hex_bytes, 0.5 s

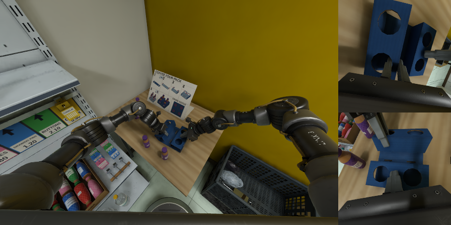R 88 662 406, -61 78 14, 22 0 98, 0. L -27 668 426, 45 89 4, 79 -38 -48, 15. Base. Head 1 47. Camera 731, 0 73 69, 100 0 0

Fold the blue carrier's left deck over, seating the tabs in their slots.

800800800800800800FFF7AA970961B307F38F0ED37FE800803800800
